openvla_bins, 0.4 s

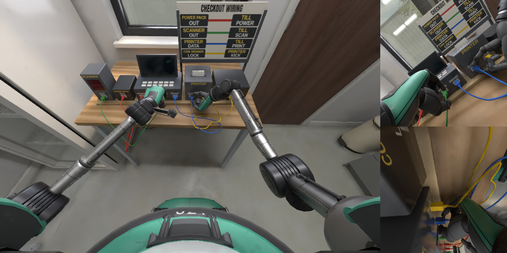R 15 -149 656, -76 -39 52, 0 80 60, 10, tips 11 32 123, 15 69 126, 7 44 65, -10 42 58, -22 40 52. L -121 -123 604, 7 9 99, -12 99 -8, 13, tips 15 -27 124, 15 -67 125, 6 -43 74, -10 -41 66, -21 -39 59. Base. Head 0 49. Camera 1305, 0 -58 -82

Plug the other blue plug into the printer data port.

131 130 126 128 128 128 38 129 128 129 128 126 129 127 127 132 128 129 131 128 128 131 128 128 128 128 128 128 35 128 128 128 128 128 128 128 128 128 128 128 128 128 128 128 128 128 128 128 128
